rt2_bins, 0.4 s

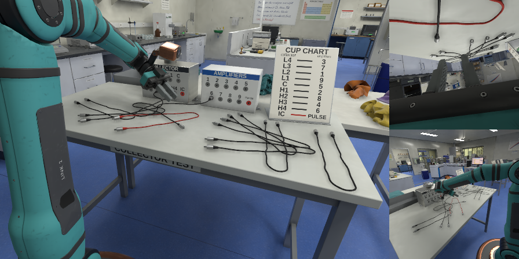R 603 -53 95, -20 -78 -60, 97 -26 1, 27. Camera -182 -386 364, 86 26 -43, 30 -95 3

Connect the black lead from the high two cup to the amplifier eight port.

0 108 110 102 128 129 74 193
